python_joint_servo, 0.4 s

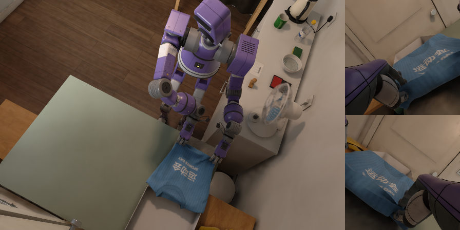R joints 101 -1 -127 100 -155 92 -47, 468 56 895, 37 -6 -93, 92 -14 37, 1, tips 19 33 124, 22 50 125, 4 47 126, -13 47 122. L joints 15 13 9 112 28 -54 -15, 500 250 894, 37 -6 -93, -91 15 -38, 0, tips 18 -44 122, 26 -59 126, 4 -59 127, -13 -52 122. Torso joints 492. Base. Camera 1031 -108 2426, -42 3 -91, -28 95 16
right.servo_j([1.757, -0.024, -2.225, 1.747, -2.710, 1.603, -0.814])
right.gripper.move(0.001)
right.move_thumb(0.019, 0.033, 0.124)
right.move_index(0.022, 0.050, 0.125)
right.move_middle(0.004, 0.047, 0.126)
right.move_ring(-0.013, 0.047, 0.122)
left.servo_j([0.269, 0.219, 0.163, 1.952, 0.487, -0.934, -0.269])
left.gripper.move(0.000)
left.move_thumb(0.018, -0.044, 0.122)
left.move_index(0.026, -0.059, 0.126)
left.move_middle(0.004, -0.059, 0.127)
left.move_ring(-0.013, -0.052, 0.122)
torso.move(0.492)
base.move(0.000, 0.000, 0.000)

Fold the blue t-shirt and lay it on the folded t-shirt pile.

right.servo_j([1.622, -0.023, -2.196, 1.755, -2.831, 1.716, -0.830])
right.gripper.move(0.000)
right.move_thumb(0.019, 0.066, 0.109)
right.move_index(0.018, 0.027, 0.114)
right.move_middle(0.005, 0.036, 0.119)
left.servo_j([0.142, 0.223, 0.187, 1.977, 0.548, -0.821, -0.321])
left.move_thumb(0.020, -0.070, 0.108)
left.move_index(0.020, -0.039, 0.117)
left.move_middle(0.005, -0.046, 0.120)
left.move_ring(-0.013, -0.051, 0.121)
